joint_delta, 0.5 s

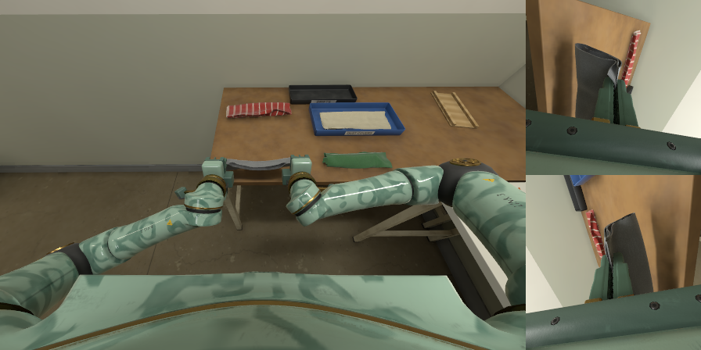R joints 66 31 -103 124 28 -116 48, 470 -97 102, 89 -1 -45, -45 -2 -89, 3. L joints 26 33 -61 128 3 -96 7, 462 125 101, 89 0 -45, 45 -1 89, 3. Torso joints 325. Base. Head 0 58. Camera 140 0 546, 53 0 -85, 0 -100 0

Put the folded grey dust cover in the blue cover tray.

R589552595522695572384497 L577389614487767323427497 B500500500 E500500
